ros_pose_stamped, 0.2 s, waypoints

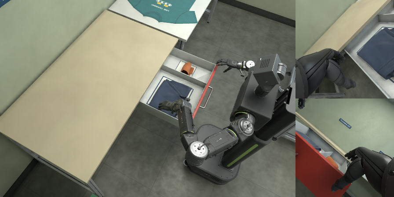R 278 -383 817, 63 17 -76, 74 15 65, 81, tips 13 -11 103, 18 88 105, 3 90 105, -11 90 102, -24 88 86. L 485 190 892, -1 -5 -100, -99 15 0, 67, tips 12 1 104, 18 -79 105, 3 -79 105, -11 -79 103, -24 -79 90. Base. Camera 339 885 2158, 20 -48 -86, -89 -45 5
right_pose: {position: {x: 0.2777, y: -0.3828, z: 0.8170}, orientation: {x: 0.587, y: 0.730, z: 0.283, w: 0.204}}
right_gripper: {position: 0.0806}
right_thumb: {thumb_x: 0.0128, thumb_y: -0.0106, thumb_z: 0.1031}
right_index: {index_x: 0.0179, index_y: 0.0877, index_z: 0.1047}
right_middle: {middle_x: 0.0031, middle_y: 0.0896, middle_z: 0.1050}
right_ring: {ring_x: -0.0106, ring_y: 0.0899, ring_z: 0.1022}
right_little: {little_x: -0.0236, little_y: 0.0879, little_z: 0.0857}
left_pose: {position: {x: 0.4855, y: 0.1899, z: 0.8923}, orientation: {x: 0.654, y: -0.756, z: 0.014, w: 0.020}}
left_gripper: {position: 0.0669}
left_thumb: {thumb_x: 0.0124, thumb_y: 0.0005, thumb_z: 0.1042}
left_index: {index_x: 0.0177, index_y: -0.0791, index_z: 0.1051}
left_middle: {middle_x: 0.0034, middle_y: -0.0789, middle_z: 0.1051}
left_ring: {ring_x: -0.0108, ring_y: -0.0789, ring_z: 0.1025}
left_little: {little_x: -0.0236, little_y: -0.0795, little_z: 0.0901}
base: {forward: 0.0000, left: 0.0000, turn_left: 0.000}

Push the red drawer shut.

right_pose: {position: {x: 0.2480, y: -0.3803, z: 0.7905}, orientation: {x: 0.577, y: 0.722, z: 0.313, w: 0.221}}
right_thumb: {thumb_x: 0.0128, thumb_y: -0.0110, thumb_z: 0.1027}
right_index: {index_x: 0.0180, index_y: 0.0895, index_z: 0.1046}
right_ring: {ring_x: -0.0105, ring_y: 0.0895, ring_z: 0.1023}
right_little: {little_x: -0.0236, little_y: 0.0880, little_z: 0.0858}
left_gripper: {position: 0.0668}
left_thumb: {thumb_x: 0.0125, thumb_y: 0.0004, thumb_z: 0.1042}
left_index: {index_x: 0.0178, index_y: -0.0790, index_z: 0.1051}
left_middle: {middle_x: 0.0034, middle_y: -0.0788, middle_z: 0.1059}
left_ring: {ring_x: -0.0109, ring_y: -0.0791, ring_z: 0.1025}
left_little: {little_x: -0.0235, little_y: -0.0797, little_z: 0.0902}
base: {forward: -0.0001, left: -0.0001, turn_left: 0.000}
